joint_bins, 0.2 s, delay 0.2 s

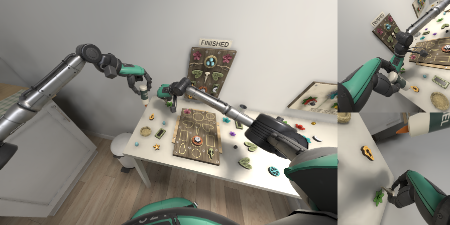R joints 54 33 -56 86 41 -49 -27, 639 -119 59, 50 -26 -83, 48 88 1, 11, tips 15 28 124, 15 65 126, 7 44 68, -10 41 61, -21 40 55. L joints 69 31 -53 91 81 -66 -17, 544 2 205, 8 -17 -98, -41 89 -19, 28, tips 15 -25 124, 24 -68 125, 6 -68 125, -10 -43 56, -22 -42 51. Torso joints 300. Base. Head -12 42. Camera 112 -18 497, 68 -15 -72, -21 -98 1

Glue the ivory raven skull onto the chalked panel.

110 154 135 162 118 122 149 0 128 128 128 128 128 128 128 128 128 128 128 128 128 128 128 128 128 128 128 128 128 128 34 128 128 128 128 128 128 128 128 128 128 128 128 128 128 128 128 128 128 128 128 128
